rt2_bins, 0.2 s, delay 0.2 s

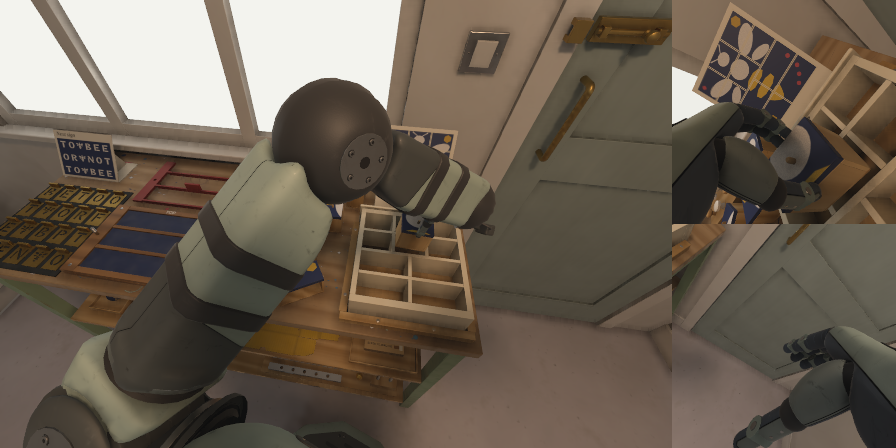R 430 -358 261, 0 0 -100, 100 0 0, 81, tips 13 -10 103, 18 89 104, 3 90 105, -11 90 102. L 582 49 156, 1 12 -99, -96 -27 -4, 49, tips 13 -9 105, 19 -71 106, 6 -70 106, -9 -36 47. Base. Head 26 49. Camera 125 33 630, 59 29 -75, 44 -90 0

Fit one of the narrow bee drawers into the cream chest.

0 128 128 128 128 128 128 0 128 128 128 128 128 128 128 128 128 128 128 128 128 128 124 130 128 128 147 128 128 128 129 129 127 128 129 128 128 128 128 128 128 128 128 128
